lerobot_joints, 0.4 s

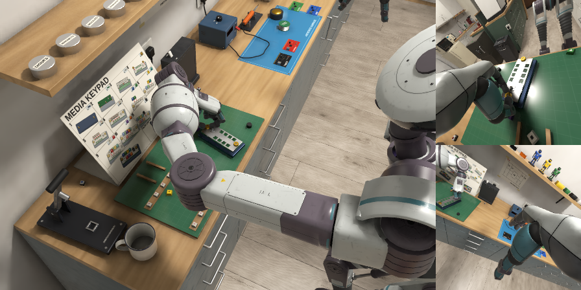R joints 102 132 -47 130 112 -70 12, 327 -561 405, 0 0 -100, 100 -9 0, 119, tips 21 -14 152, 30 130 154, 6 130 155. L joints 106 5 -87 61 116 -89 -94, 710 -169 41, 0 0 -100, 85 52 0, 4, tips 26 -41 133, 27 -74 136, 9 -56 79. Torso joints 439. Camera 262 696 1097, 27 -58 -77, -90 -43 1
{"right_j1.pos": 102.0, "right_j2.pos": 131.6, "right_j3.pos": -46.8, "right_j4.pos": 129.7, "right_j5.pos": 111.8, "right_j6.pos": -70.3, "right_j7.pos": 11.7, "right_grip.pos": 100, "right_thumb_x.pos": 21.3, "right_thumb_y.pos": -13.6, "right_thumb_z.pos": 151.9, "right_index_x.pos": 29.9, "right_index_y.pos": 129.6, "right_index_z.pos": 153.6, "right_middle_x.pos": 5.8, "right_middle_y.pos": 130.3, "right_middle_z.pos": 154.5, "left_j1.pos": 106.4, "left_j2.pos": 5.0, "left_j3.pos": -86.6, "left_j4.pos": 60.9, "left_j5.pos": 116.3, "left_j6.pos": -89.3, "left_j7.pos": -93.9, "left_grip.pos": 3, "left_thumb_x.pos": 26.5, "left_thumb_y.pos": -40.6, "left_thumb_z.pos": 133.3, "left_index_x.pos": 26.6, "left_index_y.pos": -74.0, "left_index_z.pos": 136.0, "left_middle_x.pos": 9.0, "left_middle_y.pos": -55.5, "left_middle_z.pos": 78.9, "t1.pos": 439.4}

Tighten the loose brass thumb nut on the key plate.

{"right_j1.pos": 102.0, "right_j2.pos": 131.6, "right_j3.pos": -46.8, "right_j4.pos": 129.7, "right_j5.pos": 111.8, "right_j6.pos": -70.3, "right_j7.pos": 11.7, "right_grip.pos": 100, "right_thumb_x.pos": 21.2, "right_thumb_y.pos": -13.5, "right_thumb_z.pos": 151.9, "right_index_x.pos": 30.0, "right_index_y.pos": 129.5, "right_index_z.pos": 153.6, "right_middle_x.pos": 5.7, "right_middle_y.pos": 130.2, "right_middle_z.pos": 154.5, "left_j1.pos": 106.3, "left_j2.pos": 5.1, "left_j3.pos": -86.7, "left_j4.pos": 61.1, "left_j5.pos": 116.2, "left_j6.pos": -89.1, "left_j7.pos": -93.8, "left_grip.pos": 8, "left_thumb_x.pos": 26.2, "left_thumb_y.pos": -34.6, "left_thumb_z.pos": 133.1, "left_index_x.pos": 25.5, "left_index_y.pos": -79.1, "left_index_z.pos": 134.8, "left_middle_x.pos": 9.0, "left_middle_y.pos": -55.6, "left_middle_z.pos": 79.0, "t1.pos": 439.4}
